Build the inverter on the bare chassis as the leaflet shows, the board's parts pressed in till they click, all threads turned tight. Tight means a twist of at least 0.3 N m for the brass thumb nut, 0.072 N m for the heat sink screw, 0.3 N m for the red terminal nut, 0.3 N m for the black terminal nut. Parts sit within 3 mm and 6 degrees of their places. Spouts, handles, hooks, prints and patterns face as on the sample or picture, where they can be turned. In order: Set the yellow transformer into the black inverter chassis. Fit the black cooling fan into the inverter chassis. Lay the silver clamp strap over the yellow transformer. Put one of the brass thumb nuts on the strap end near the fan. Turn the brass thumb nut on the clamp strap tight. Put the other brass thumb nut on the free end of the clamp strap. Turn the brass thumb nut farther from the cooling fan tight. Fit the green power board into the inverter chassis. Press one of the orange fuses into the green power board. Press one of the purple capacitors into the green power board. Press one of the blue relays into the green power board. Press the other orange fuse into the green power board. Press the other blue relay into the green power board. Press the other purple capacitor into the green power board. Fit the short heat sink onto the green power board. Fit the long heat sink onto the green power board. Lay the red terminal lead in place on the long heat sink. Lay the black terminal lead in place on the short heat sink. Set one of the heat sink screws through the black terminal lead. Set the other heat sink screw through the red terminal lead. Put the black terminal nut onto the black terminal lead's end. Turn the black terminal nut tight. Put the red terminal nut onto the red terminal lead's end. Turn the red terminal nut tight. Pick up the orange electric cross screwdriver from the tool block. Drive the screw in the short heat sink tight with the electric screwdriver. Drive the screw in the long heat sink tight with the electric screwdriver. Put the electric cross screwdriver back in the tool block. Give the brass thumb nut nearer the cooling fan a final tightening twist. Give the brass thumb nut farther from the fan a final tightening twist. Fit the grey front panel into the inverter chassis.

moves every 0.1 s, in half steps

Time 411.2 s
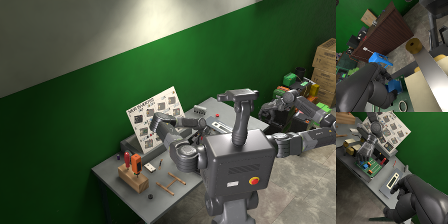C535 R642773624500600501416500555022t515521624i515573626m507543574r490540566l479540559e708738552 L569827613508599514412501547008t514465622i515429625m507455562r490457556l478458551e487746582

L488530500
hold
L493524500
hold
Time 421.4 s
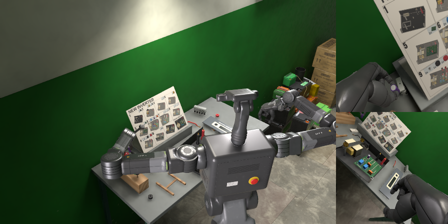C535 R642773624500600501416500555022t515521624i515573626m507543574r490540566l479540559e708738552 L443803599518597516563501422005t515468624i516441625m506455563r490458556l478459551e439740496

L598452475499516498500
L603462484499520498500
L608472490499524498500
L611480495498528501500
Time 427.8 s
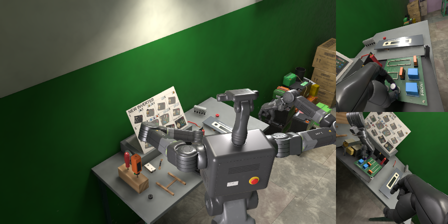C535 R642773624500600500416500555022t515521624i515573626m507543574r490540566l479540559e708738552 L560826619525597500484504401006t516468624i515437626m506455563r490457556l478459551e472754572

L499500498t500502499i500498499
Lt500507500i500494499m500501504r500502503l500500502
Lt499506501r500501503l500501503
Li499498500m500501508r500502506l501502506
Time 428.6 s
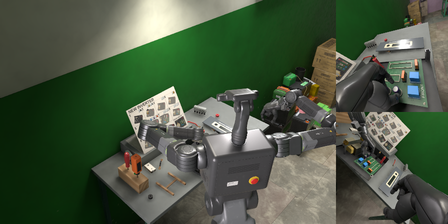C535 R647773625500600500416500555022t515521624i515573626m507543574r490540566l479540559e709737550 L559820619524597500485504401015t515474624i515432625m507457571r490459563l478460558e472751572

R554496503 L462422508499480506500r500500502e482440495
R543496501 L440424510499472506500m500499502r500500502e472448482
R529496501500502500500 L424436508499470506500e467456474
R514498500 L409456492498474504500r500501501e450466456
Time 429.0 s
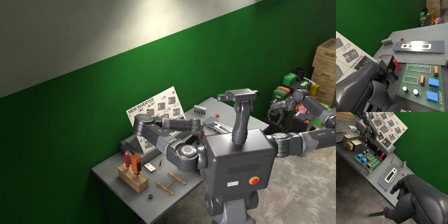C535 R656773626500600500417500556022t515521624i515573626m507543574r490540566l479540559e710736545 L546805622520598504505503400015t515474624i515432625m507457574r490459565l478461559e466740568

L401474475499480503500e440480439
L398486463499486503500e436488427
L399492458499490503500e434490416
L400494455499492503500e442496409
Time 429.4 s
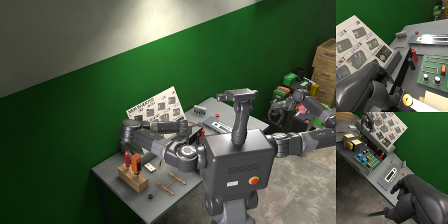C535 R656773626500600500417500556022t515521624i515573626m507543574r490540566l479540559e710735545 L524802614518598506515503401015t515474624i515432625m507457574r490460566l478461559e452736553

L403494453498492501500e447498403
L400492452498492501500e450496392
L401492449498492501500e457502388
L404488447499492503500e467504381
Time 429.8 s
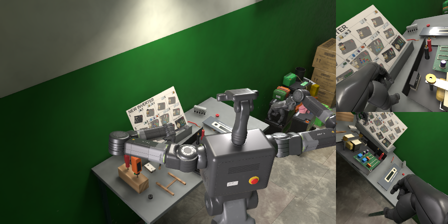C535 R657772625500600500417500556022t515521624i515573626m507543574r490540566l479540559e710735545 L505801605517598506521503402015t515474624i515432625m507457574r490460566l478461559e441736529

Re499498498 L405488444498492501500e478506376
L407486443498492501500
L409484444498490501500
L405484449499488503500
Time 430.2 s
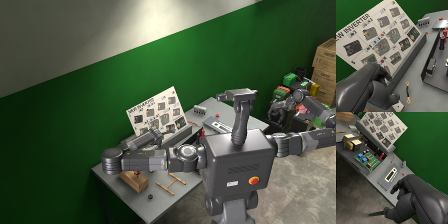C535 R656772625500600500417500556022t515521624i515573626m507543574r490540566l479540559e710735545 L483797591515599507528502404015t515474624i515432625m507457574r490460566l478461559e438738502

L403490460498488504500
L397498480497484502500
L396508505497480502500
L402518532496476505500
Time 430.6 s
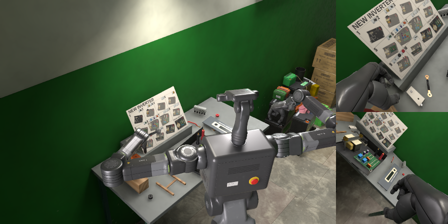C535 R656772625500600501417500556022t515521624i515573626m507543574r490540566l479540559e710735545 L461798588513599507540501408015t515474624i515432625m507457574r490460566l478461559e440741488

L412526552496474505500
L420532568496472505500
L426534574496472505500
L432534572498474504500
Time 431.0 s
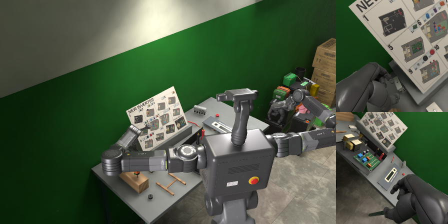C535 R656772625500600500417500556022t515521624i515573626m507543574r490540566l479540559e710735545 L445804600509599506556500417015t515474624i515432625m507456574r490460566l478461559e438739501

L441536564498478504500e497492580
L463538543499484503500e499494562
L486536519
L498524504
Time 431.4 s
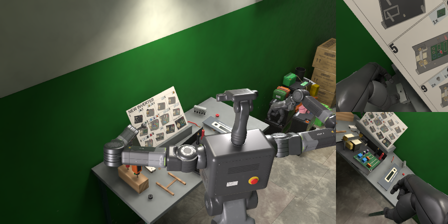C535 R656773626500600500417500556022t515521624i515573626m507543574r490540566l479540559e710735545 L437813610507600506565500424015t515474624i515432625m507456574r490460566l478461559e438738513

L500506500
hold
hold
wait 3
L501500502
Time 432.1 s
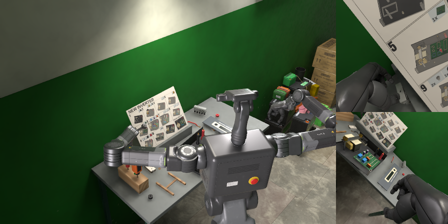C535 R656772625500600500417500556022t515521624i515573626m507543574r490540566l479540559e710735545 L437813610507600506565500424015t515474624i515432625m507456574r490460566l478461559e438739514

hold
hold
hold
Lt500506500i500494500
Lt500512500i500488500
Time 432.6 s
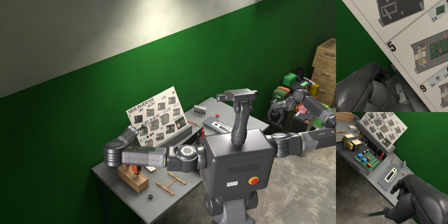C535 R656772625500600500417500556022t515521624i515573626m507543574r490540566l479540559e710735545 L437813610507600506565500424019t515477624i515429625m507456574r490460566l478461559e438739514

Lt500516500i500484500
Lt500516500i500485500
hold
hold
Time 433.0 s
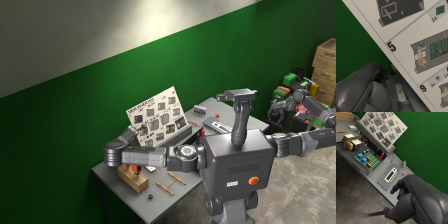C535 R656772625500600500417500556022t515521624i515573626m507543574r490540566l479540559e710735545 L437813610507600506565500424045t515494624i515412625m507456574r490460566l478461559e438739514

hold
hold
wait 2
L500526500
L499550498498500501500
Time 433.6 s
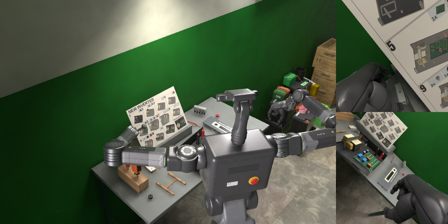C535 R656772625500600500417500556022t515521624i515573626m507543574r490540566l479540559e710735545 L437814610507600506565501424047t515496624i515412625m507456574r490460566l478461559e438739515

L499554498
L500542500
L502524499
hold
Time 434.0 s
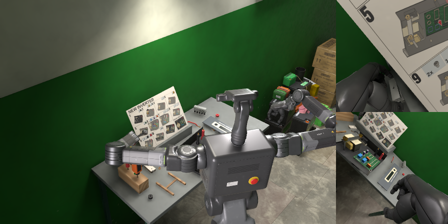C535 R656772625500600500417500556022t515521624i515573626m507543574r490540566l479540559e710735545 L437825610506600505565500424047t515496624i515412625m507456574r490460566l478461559e439741518

hold
hold
hold
L498500501t500496500i500503500
Lt500494500i500505500
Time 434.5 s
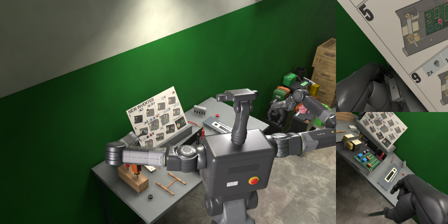C535 R656772625500600500417500556022t515521624i515573626m507543574r490540566l479540559e710735545 L437825610506600505565500424044t515494624i515413625m507456574r490460566l478461559e439741518

Li500505500
Lt500495500i500505500
Lt500496500i500505500
Lt500496500i500505500
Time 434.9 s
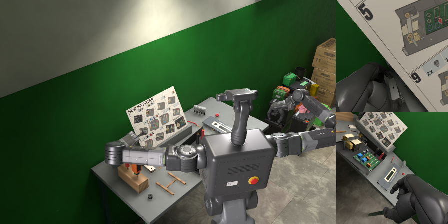C535 R656772625500600500417500556022t515521624i515573626m507543574r490540566l479540559e710735545 L437825610506600505565500424035t515488624i515420625m507456574r490460566l478461559e439741518

Lt500497500i500505500
Lt500496500
Lt501485498i501515498m500500498r500499498l501500499
Lt502474495i503525495m500500497r500500497l501500497
Lt502471494i503528493m500500497r500500497
Lt502470493i503530492m500500497r500500497
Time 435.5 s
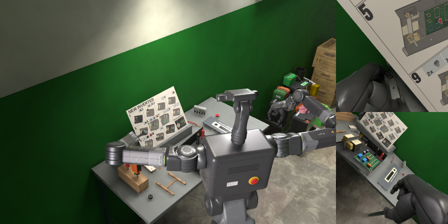C535 R656772625500600500417500556022t515521624i515573626m507543574r490540566l479540559e710735545 L437825610506600505565500424032t515486624i515421625m507456572r490460564l479460557e439741518

Lm500500497r500500497l500500498
Lm500500497r500500497l500500498
Lm500500497r500500497l500499498
L500494500
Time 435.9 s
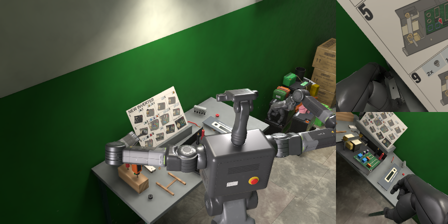C535 R656772625500600500417500556022t515521624i515573626m507543574r490540566l479540559e710735545 L437825610506600505565500424031t515485624i514422625m507456568r490460560l479460554e439741518

L500474500m500500497r500499497l500499498
L500450500
L500422500m500500497l500499498
L502400499m500499498r499499499
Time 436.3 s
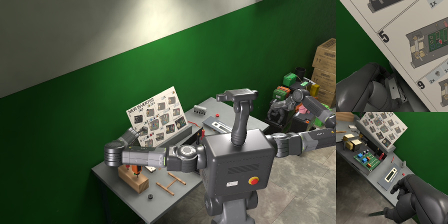C535 R656772625500600500417500556022t515521624i515573626m507543574r490540566l479540559e710735545 L437818610506600506565500424031t515485624i514422625m507456565r491459557l479459552e438740514

Re499500498 L506392494e498476471
L512392485
L528402470t501471493r500498499
L544418453
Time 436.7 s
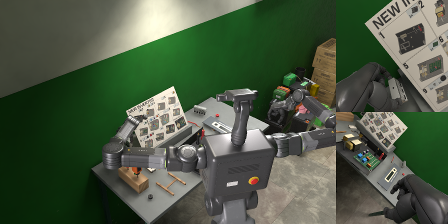C535 R656772625500600500417500556022t515521624i515573626m507543574r490540566l479540559e710735545 L440793606506600506565500424032t515485624i514422625m507455563r490458556l478458551e438736507

L557438437
L569456430
L584472439
L593480457500498500500
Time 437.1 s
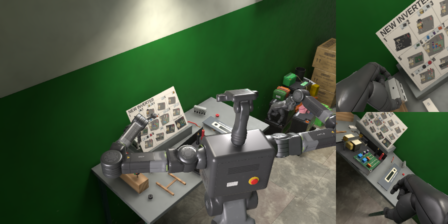C535 R656772625500600500417500556022t515521624i515573626m507543574r490540566l479540559e710735545 L454782593506600506565501424032t515485624i514422625m507455563r490457556l478458551e439738497

L603490486499496498500
L606498513497496499500
L604506536497496499500e504454614
L599508551499494498500e515452631
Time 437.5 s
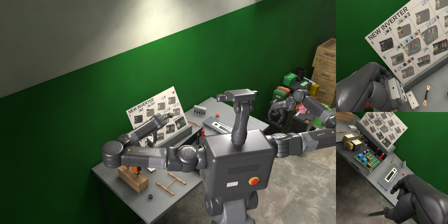C535 R656772625500600500417500556022t515521624i515573626m507543574r490540566l479540559e710735545 L477781593506600506567501426032t515485624i514422625m507455563r490457556l478458551e438732512

L597506554500494500500e525460636
L597508552499496498500e541468635
L596510550499496498500e550474627
L596508550500494500500e563482624
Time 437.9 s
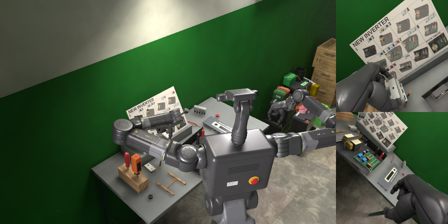C535 R656773626500600500417500556022t515521624i515573626m507543574r490540566l479540559e710735545 L498783604506600505570500429032t515485624i514422625m507455563r490457556l478458551e447725541

L598508549502494499500e573490617
L598510549502494499500e581492607
L597512544500494500500e587498599
L600514541500494500500e593504590
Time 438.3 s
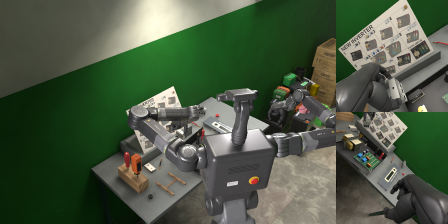C535 R657772626500600500417500556022t515521624i515573626m507543574r490540566l479540559e710735545 L517785614505600506573500432032t515485624i514422625m507455563r490457556l478458551e464723564

L601516535502492499500e597512580
L600518531502492499500e599512569
L601520528500490500500e604514562
L601524523500490500500e608524554
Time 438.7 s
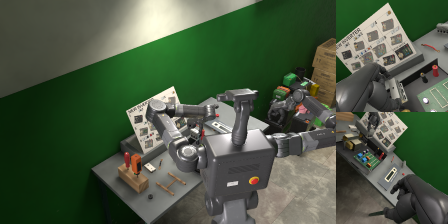C535 R657773626500600500417500556022t515521624i515573626m507543574r490540566l479540559e710735545 L542790622504600506578500437032t515485624i514422625m507455563r490457556l478458551e485726580

L602522522502490499500e609524544
L598522523502490499500e607522534
L576504530502490499500
Re501502502 L550490534501492497500e562516512
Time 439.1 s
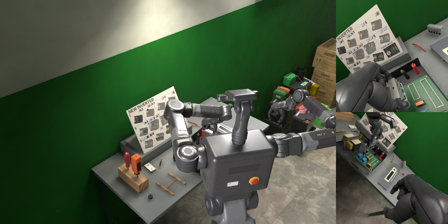C535 R657773626500600500417500556022t515521624i515573626m507543574r490540566l479540559e710736545 L562795628504600507582501443032t515485624i514422625m507455563r490457556l478458551e507730587

L511508531t500471493e526522507
L479542523500498500500e499532503
Re500498500 L474572512e497544502
L489584502e503560501
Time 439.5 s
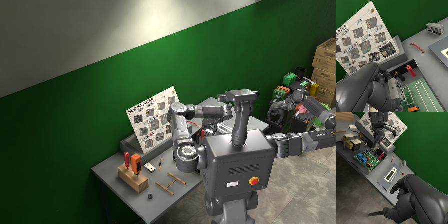C535 R656773626500600500417500556022t515521624i515573626m507543574r490540566l479540559e710736545 L562803634504600506584500446032t513485624i514422625m507455563r490457556l478458551e509737588

R499496498500500500500 L499572498e506556498
R501500497 L501554497e506548498
L499524498e504524500
Lt503471494e499510498
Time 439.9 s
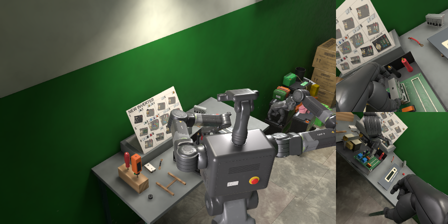C535 R657773626500600500417500556022t515521624i515573626m507543574r490540566l479540559e710736545 L562815634504600507584500445032t512485624i514422625m507455563r490457556l478458551e510747588

hold
hold
hold
hold
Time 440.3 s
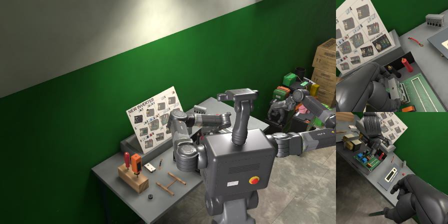C535 R656772626500600500417500556022t515521624i515573626m507543574r490540566l479540559e710735545 L562815634504600507584500445032t513486624i514422625m507455563r490457556l478458551e510747588

Lt504470494
L498496497
hold
hold
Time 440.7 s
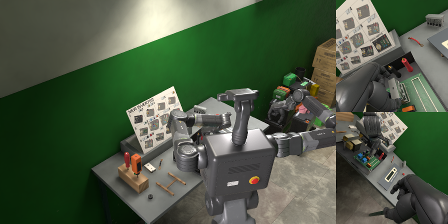C535 R657772626500600500417500556022t515521624i515573626m507543574r490540566l479540559e710735545 L562814634504600507584500445032t514486624i514422625m507455563r490457556l478458551e510747588

hold
L496500498502502499500
L496502498502504496500
L497506499502504496500
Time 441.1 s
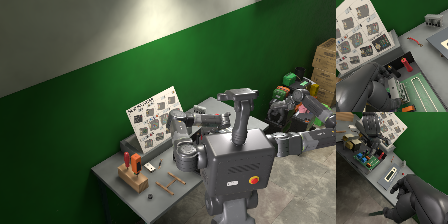C535 R657772626500600500417500556022t515521624i515573626m507543574r490540566l479540559e710735545 L562815634505600508583500444032t514486625i514422625m507455563r490457556l478458551e509747588

L497508499502502496500
L497508499
L497508499
L499510498
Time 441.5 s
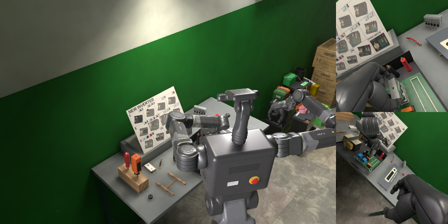C535 R657772626500600500417500556022t515521624i515573626m507543574r490540566l479540559e710735545 L561817634507599508583499444032t514486625i514422625m507455563r490457556l478458551e508749587

L499508498
L499504498
L498498497
hold
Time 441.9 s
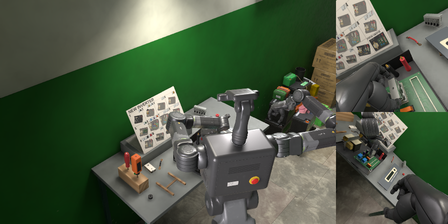C535 R657772625500600500417500556022t515521624i515573626m507543574r490540566l479540559e710735545 L561818634507599509583499443032t514486625i514422625m507455563r490457556l478458551e508749587

hold
hold
hold
hold
L501502497t503465490i505534490
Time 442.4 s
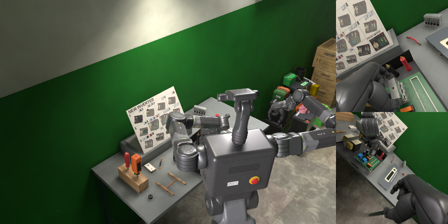C535 R657772626500600500417500556022t515521624i515573626m507543574r490540566l479540559e710735545 L561818634507599508583499444032t514486625i514422625m507455563r490457556l478458551e508749587

L501506497500502500500t505454483i507544483
L501506497t505453483i507546482
Lt505452482i507548481
Li507549480
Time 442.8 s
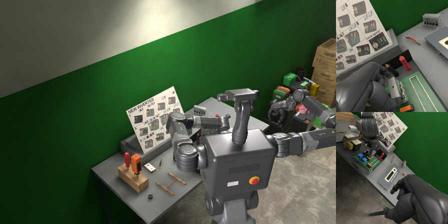C535 R657772625500600500417500556022t515521624i515573626m507543574r490540566l479540559e710735545 L562818634507599509582499443030t514483624i515420625m507455563r490457556l478458551e508750587

Lt505455483
L496506498
L496510498
L495512496
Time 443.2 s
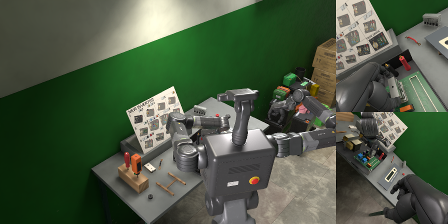C535 R657772625500600500417500556022t515521624i515573626m507543574r490540566l479540559e710735545 L562818634507599509582499443030t515482624i515420625m507455563r490457556l478458551e508750587

hold
L496512498
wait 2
Lt503465489i505540488
L496508498t500488498i501514499
